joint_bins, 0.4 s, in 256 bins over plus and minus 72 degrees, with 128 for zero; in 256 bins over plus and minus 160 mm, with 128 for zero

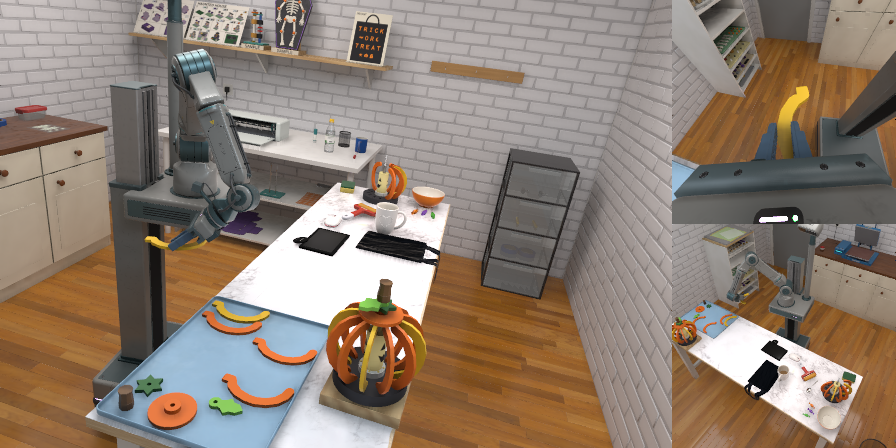R joints 70 41 23 112 -59 77 -21, 182 -409 161, -75 -16 -64, -21 98 0, 19. Torso joints 568. Base. Camera 710 -1502 738, -10 92 -38, 98 15 11

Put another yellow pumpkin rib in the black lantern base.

128 128 128 128 128 128 128 0 128 68 126 136
